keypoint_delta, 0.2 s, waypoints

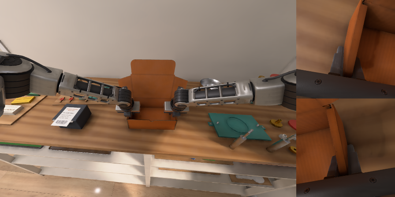R 135 461 396, 1 90 43, 100 0 -3, 9. L -95 463 397, 1 91 41, 100 0 -2, 9. Base. Head 0 42. Camera 486, 0 66 75, 100 0 0

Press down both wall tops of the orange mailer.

R501523502483501498517501498 L501522500513500502481500502 B500500500
